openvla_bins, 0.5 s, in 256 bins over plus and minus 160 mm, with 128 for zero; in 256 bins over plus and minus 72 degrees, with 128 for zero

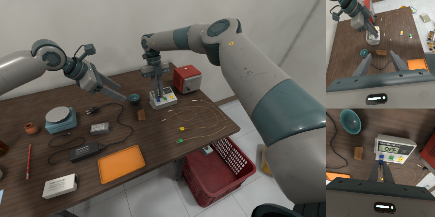R -22 -65 780, 12 87 48, 91 -29 30, 15. L -179 -66 616, 52 31 80, 47 67 -57, 70. Camera 584, 0 -71 -70

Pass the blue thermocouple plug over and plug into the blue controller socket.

128 128 130 128 128 128 0 128 128 128 128 128 128 139
